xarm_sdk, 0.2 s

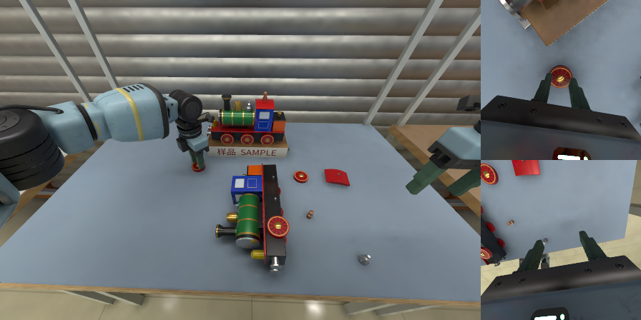R 442 -363 180, 0 1 -100, 0 -100 -1, 70. L 648 170 28, 0 1 -100, -73 -69 0, 34. Base. Camera 225 4 443, 73 3 -69, 4 -100 0
right.set_servo_cartesian([441.8, -362.9, 179.7, -179.6, -0.2, -0.1])
right.set_gripper_position(540)
left.set_servo_cartesian([648.4, 170.2, 27.6, -179.8, 0.4, -46.5])
left.set_gripper_position(260)
base.move(0.0, 0.0, 0.0)

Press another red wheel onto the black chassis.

right.set_servo_cartesian([441.6, -363.1, 179.4, -179.6, -0.2, -0.1])
right.set_gripper_position(544)
left.set_servo_cartesian([648.3, 170.4, 20.1, -179.8, 0.3, -46.5])
